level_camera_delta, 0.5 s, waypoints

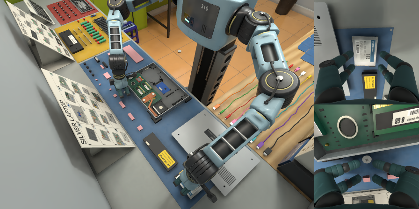R -210 747 563, -9 99 -5, 45 0 -89, 21, tips 19 -19 109, 19 19 109, -19 19 109, -19 -19 109. L 106 690 106, -1 100 0, -82 0 -57, 57, tips 18 36 131, 19 -36 131, -19 -36 131, -19 36 131. Base. Camera 750, -2 84 55, 100 2 0

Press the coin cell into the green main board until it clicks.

R500509500500500500498t500503500i500497500m500498500r500502500 L500500500500500500499t500500500i500500500m500501500r500500500 B500500500
